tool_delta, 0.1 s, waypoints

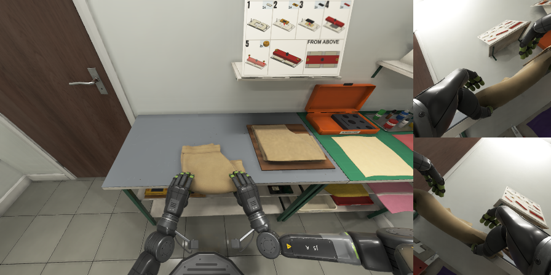R 109 561 302, -29 47 83, -15 -88 44, 57, tips 15 10 125, 21 82 125, 4 82 125, -13 81 121, -27 83 109. L -68 561 299, 25 47 84, -14 88 -45, 56, tips 15 -10 124, 21 -82 126, 4 -81 125, -12 -81 121, -27 -83 109. Base. Head 0 41. Camera 584, 0 70 71, 100 0 0

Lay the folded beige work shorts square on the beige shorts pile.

R500499501500500500495t500502500i500497500m500496500r500497500l500497500 L500499500499500500496t500496500i500502500m500500500r500503500l500504500 B499500500 E501500
